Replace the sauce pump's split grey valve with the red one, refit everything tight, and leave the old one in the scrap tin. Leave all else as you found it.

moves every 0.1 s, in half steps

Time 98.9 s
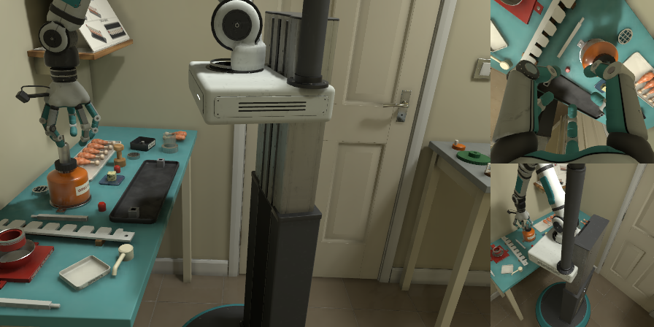C523 R391590492500600500527500596069t500457646i541487646m525534646r475535646l459486646e445441495

R569538425500464500500
R569542427498464499500
R568544429498464499500
R568548429498464499500
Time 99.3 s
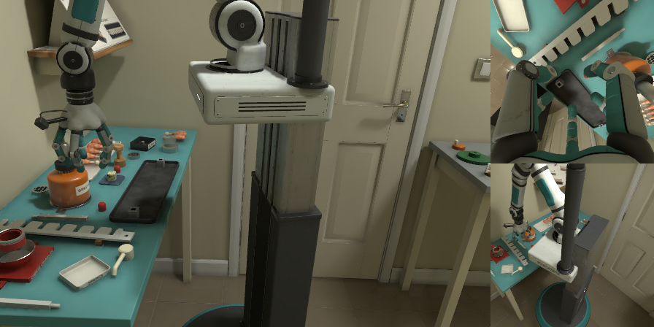C523 R406599475500600501500499600069t500457646i541487646m525534646r475535646l459486646e444443485

R568550429498464499500
R566550431498464499500
R565550433500464500500
R565552433500466500500
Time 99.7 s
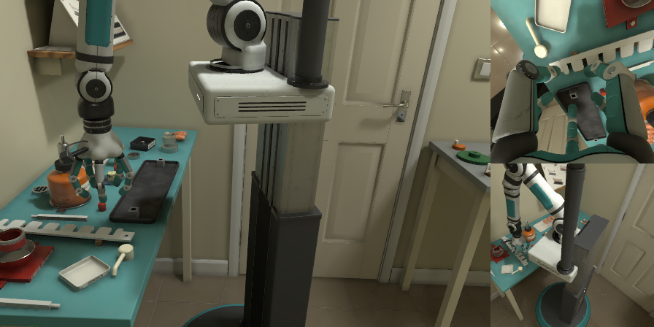C523 R420611460500600501473499596069t500457646i541487646m525534646r475535646l459486646e441449470

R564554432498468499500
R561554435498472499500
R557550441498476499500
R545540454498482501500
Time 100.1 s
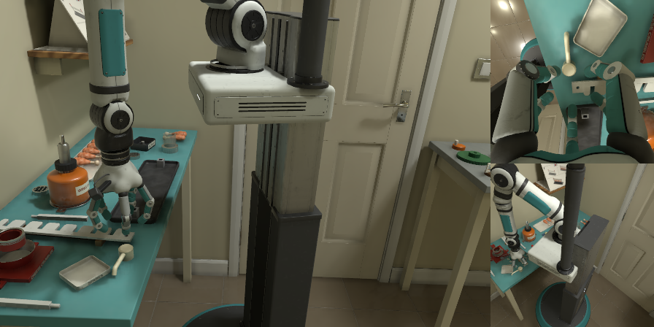C523 R434623445500600501452500588069t500457646i541487646m525534646r475535646l459486646e442459453

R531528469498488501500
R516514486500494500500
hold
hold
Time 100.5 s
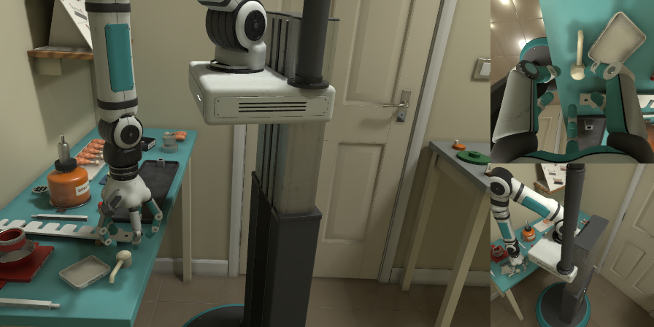C523 R438627441500600500447500585069t500457646i541487646m525534646r475535646l459486646e444463447

hold
hold
hold
R496500491500496500500t500503500i497501500m498498500r501497500l503501500
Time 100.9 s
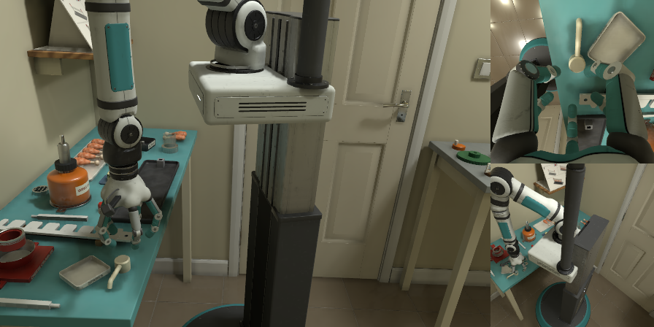C523 R438627440500600500447500585069t500457646i541487646m525534646r475535646l459486646e444463447

R492504481500494500500t500506500i494502500m496495500r503495500l506502500
R491506479500492500500t500509500i491503500m495493500r505492500l509503500
R491506481500490500500t500510500i489503500m494491500r507491500l510504500
R492510481499492502500t500506498i490503497m494492497r506492497l509503497
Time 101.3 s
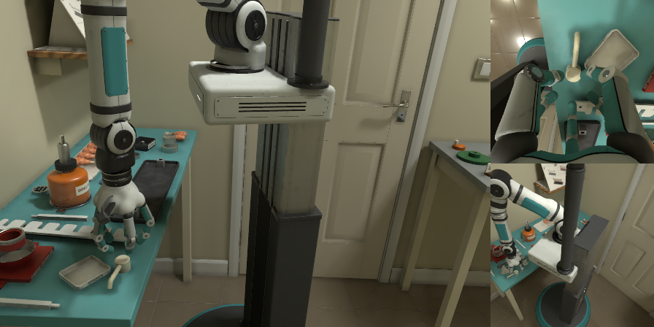C523 R435629435500600500442500581049t500468646i531490647m520527646r481526646l469490646e444465445

R493514486499494502500t500499500i499500500m500501500r501500500l500500501
R496516493500496500500t500501501i500500501m500500501r500500501l500500501
R500516500t500501500i499501500m499499500r501499500l501500500
R501510502t500514495i481506491m488484492r512484492l519506491
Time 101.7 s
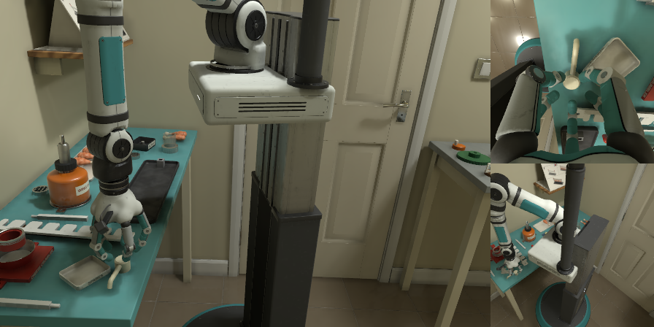C523 R435632434500600500440500580044t500469646i528491646m518525646r483524646l471490646e443468443

Rt500501500i499500500m500500501r500499500l501500500
Rt500498501i501499501m501501501r499501501l499500501
Rt500506498i493502497m495493497r505493497l508503497
R501502502t500499501i504499502m502502501r498503502l497499502
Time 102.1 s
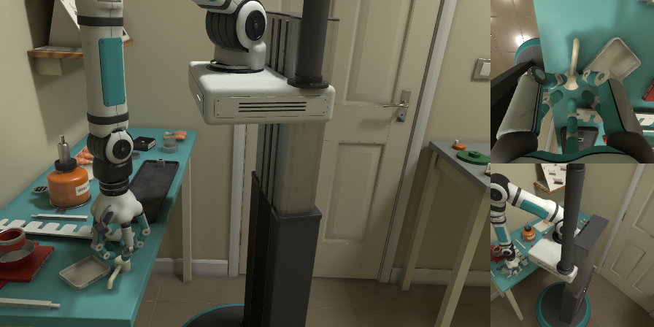C523 R435633434500600500440500580029t500476644i520493643m513518643r488517643l480493643e443469442

R503516503m503503502
R503530503t500494503
R501532502
R501526502
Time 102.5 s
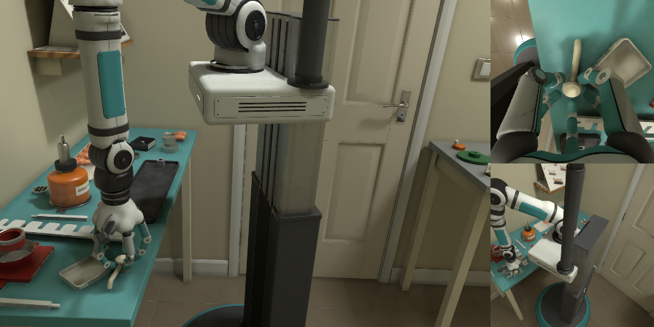C523 R435639434500600500440500580041t500471647i527491646m517523646r483523646l473491646e441474440

R501514502r499501500l499500500
hold
hold
Rt500502500i499500500m499499500r501499500l501500500
Rt500506500i496502500m497497500r503496500l505501500
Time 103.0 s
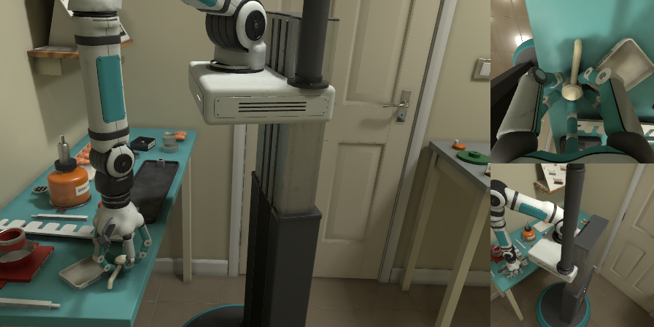C523 R435640434500600500440500580041t500471647i527491646m517523646r483523646l473491646e440476440

Rt500509500i492503500m495494500r505493500l508503500
Rt500511500i490503500m494492500r506491500l510503500
Rt500511500i489503500m493490500r507490500l511504500
Rt500503498i496501498m498497498r503497498l504501498
